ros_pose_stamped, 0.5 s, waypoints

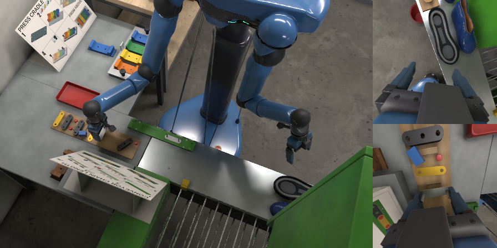R 520 -318 62, 1 0 -100, -98 -21 -1, 69. L 195 511 195, 13 35 -93, 93 -36 -1, 94. Base. Camera 930 333 1589, -39 -20 -90, -51 86 4
right_pose: {position: {x: 0.5204, y: -0.3177, z: 0.0619}, orientation: {x: -0.777, y: 0.630, z: -0.004, w: 0.002}}
right_gripper: {position: 0.0688}
left_pose: {position: {x: 0.1953, y: 0.5110, z: 0.1947}, orientation: {x: -0.811, y: -0.554, z: -0.155, w: 0.109}}
left_gripper: {position: 0.0940}
base: {forward: 0.0000, left: 0.0000, turn_left: 0.000}

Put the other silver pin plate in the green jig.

right_pose: {position: {x: 0.4890, y: -0.2801, z: 0.0813}, orientation: {x: -0.869, y: 0.494, z: -0.009, w: 0.009}}
right_gripper: {position: 0.0593}
left_pose: {position: {x: 0.1950, y: 0.5112, z: 0.1947}, orientation: {x: -0.811, y: -0.554, z: -0.155, w: 0.109}}
base: {forward: -0.0001, left: 0.0000, turn_left: 0.000}
